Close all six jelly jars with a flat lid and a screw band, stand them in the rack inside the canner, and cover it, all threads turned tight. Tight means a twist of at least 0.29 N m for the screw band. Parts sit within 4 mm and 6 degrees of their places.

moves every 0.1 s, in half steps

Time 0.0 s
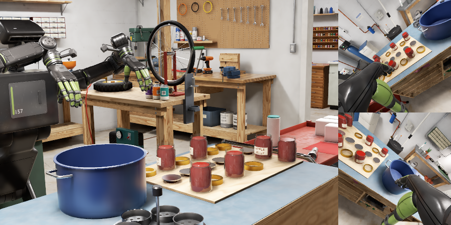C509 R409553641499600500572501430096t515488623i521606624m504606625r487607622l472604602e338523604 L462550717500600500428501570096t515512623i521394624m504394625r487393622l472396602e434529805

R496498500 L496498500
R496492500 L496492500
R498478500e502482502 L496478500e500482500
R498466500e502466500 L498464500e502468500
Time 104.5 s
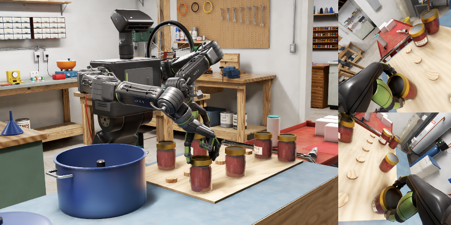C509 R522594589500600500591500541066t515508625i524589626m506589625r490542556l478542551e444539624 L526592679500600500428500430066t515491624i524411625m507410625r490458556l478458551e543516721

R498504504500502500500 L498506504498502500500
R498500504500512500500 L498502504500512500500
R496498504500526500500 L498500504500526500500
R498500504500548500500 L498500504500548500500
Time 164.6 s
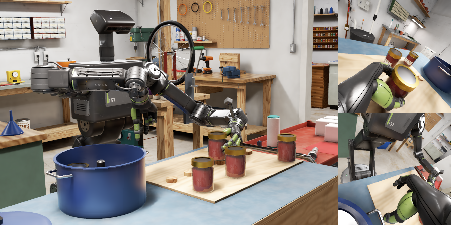C509 R476579620499600500513500599077t515501625i524593626m506593625r490540566l479539559e403528602 L541602658419544461457499590065t515492624i523412625m506412625r490459557l478459552e536591766

R594516577500464498500e630500520 L379494443498590500500
R592514577500464498500 L384498446500586500500
R588514574500464498500 L396508456500576498500
R579514568500468498500e616514550 L415516466500560498500
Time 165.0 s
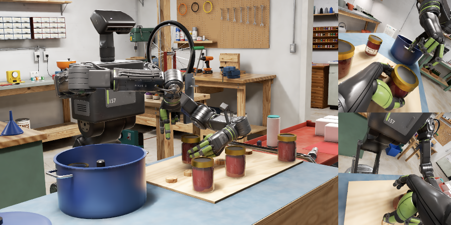C509 R497583637499600500485500599077t515501625i524593626m506593625r490540566l479539559e431530608 L517603648412543518520500598065t515492624i523412625m506412625r490457556l478458551e534586731

R564510555500476498500e590508549 L442520478500542500500e469464402
R543506539500484500500 L467518488500524500500e477472438
R522502522500490500500 L486510497e488486469
R507498510 L496504502500502500500e495492488
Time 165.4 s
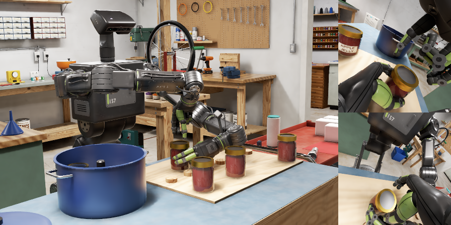C509 R508585646499600500471500596077t515501625i524593626m506593625r490540566l479539559e445531617 L508607645418543537541500591065t515492625i523412625m506412625r490457556l478458551e529581717

Le497496492
hold
hold
hold
hold
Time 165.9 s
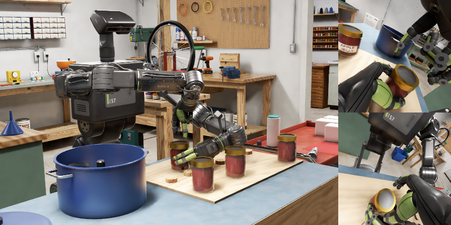C509 R508585646500600500471500596077t515501625i524593626m506593625r490540566l479539559e446531617 L509608645418543537541500591065t516492625i523412626m506413625r490457556l478458551e529581717

hold
R496498500
R496498498
hold
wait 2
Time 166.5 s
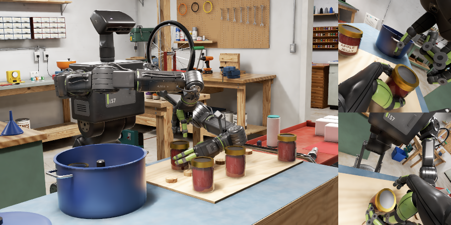C509 R508585646500600500471500596077t515501625i524593626m506593625r490540566l479539559e445531617 L509608645418543537541500591065t516492625i523412626m506413625r490457556l478458551e529581717

R496506502t500495500i500504500m500504500
R494514504
R492522503500500498500m500504500 L496498500
R490528503
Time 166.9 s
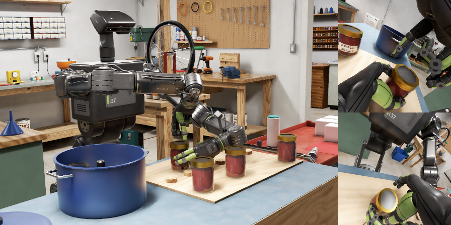C509 R507588646500600500471500596086t514496625i524597626m506597625r490540566l479539559e445533616 L509608645418543537541500591065t516492625i523413626m506413625r490457556l478458551e529581717

R492528503
R494524502
R496516502
R498508502
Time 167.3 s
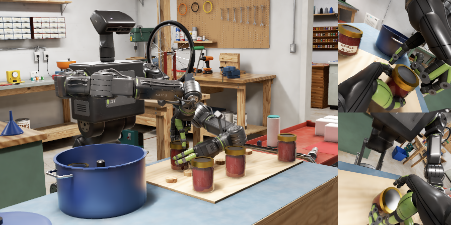C509 R506594646500600500471500596086t514496625i524597626m506597625r490540566l479539559e444536615 L508608645418543537541500591065t516492625i523413626m506413625r490457556l478458551e529581717

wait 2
R498498500
hold
Rt501505500i500494500m500494500
Rt501511500i500488500m500488500
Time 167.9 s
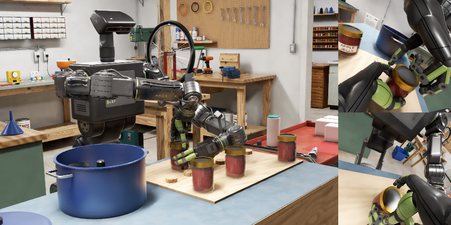C509 R507594646500600500471500596081t515498625i524594626m506594625r490540566l479539559e444536615 L508608645418543537541500591065t516493625i523413626m506413625r490457556l478458551e528581717

Rt500511500m500488500
Rt500510500i500489500m500488500 Lt502458490m500521496
Rt500502500i500501500m500499500
Rt500507500i499497500m500497499r500500499
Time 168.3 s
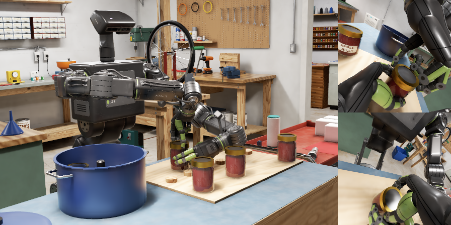C509 R506594646500600500471500596067t515505625i524587626m506587626r490540566l479539559e444536615 L508608645418543537541500591065t516492625i523413626m506413625r490457556l478458551e528581717

Rt500517500i499493500m500493499r500500497l500500497
Rt501523498i499488499m500488498 L498498502
Rr500500497
Rt501523498i499487499m500487498r500500497l501500498
R498498502500502500500l501501498
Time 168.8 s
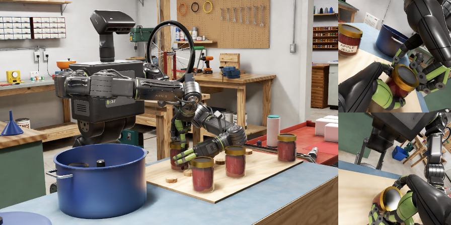C509 R506595646500600500471500596064t516507625i524586625m506586625r491540562l479540556e444536615 L508608645418543537541500591065t516492625i524413626m506413625r490457556l478458551e528581717

R498498502500512500500r500500497l501501498 L498498502500496498500
R498498500500526500500r500500497l500500498e479496488 L498498502500492498500
R498498502500550498500 L498498504500486500500
R498498502500572498500r499501497l500500498e443484468 L498498504500482500500
